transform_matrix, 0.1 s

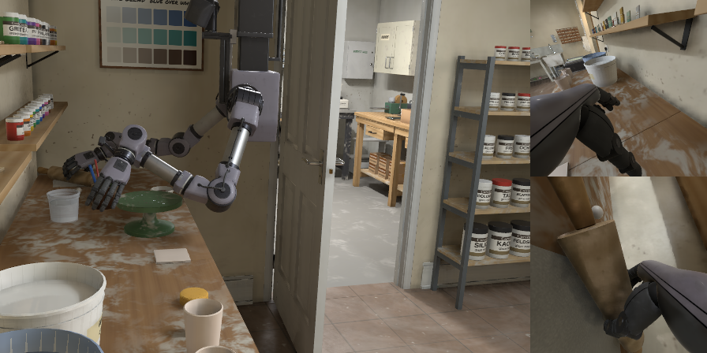R 748 -367 30, 62 -23 -75, 55 81 20, 54, tips 15 14 124, 24 82 126, 5 84 125, -14 80 122, -35 79 110. L 491 539 176, 45 10 -89, 4 -100 -9, 96, tips 15 12 123, 26 -105 124, 5 -106 125, -16 -106 122, -40 -102 103. Base. Camera 205 2080 605, -13 -97 -22, -99 12 4
right matrix: -0.560 0.552 0.617 0.748 0.539 0.809 -0.235 -0.367 -0.629 0.201 -0.751 0.030; gripper: 0.054; thumb: 0.015 0.014 0.124; index: 0.024 0.082 0.126; middle: 0.005 0.084 0.125; ring: -0.014 0.080 0.122; little: -0.035 0.079 0.110
left matrix: 0.892 0.043 0.450 0.491 -0.002 -0.995 0.099 0.539 0.452 -0.090 -0.888 0.176; gripper: 0.096; thumb: 0.015 0.012 0.123; index: 0.026 -0.105 0.124; middle: 0.005 -0.106 0.125; ring: -0.016 -0.106 0.122; little: -0.040 -0.102 0.103
base: 0.000 0.000 0.000

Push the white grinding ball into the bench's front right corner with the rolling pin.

right matrix: -0.560 0.553 0.617 0.748 0.540 0.808 -0.234 -0.367 -0.628 0.202 -0.751 0.035; gripper: 0.038; thumb: 0.019 0.054 0.113; index: 0.022 0.059 0.122; middle: 0.005 0.070 0.123; ring: -0.014 0.074 0.121; little: -0.035 0.078 0.110
left matrix: 0.892 0.043 0.450 0.491 -0.002 -0.995 0.100 0.539 0.452 -0.090 -0.888 0.177
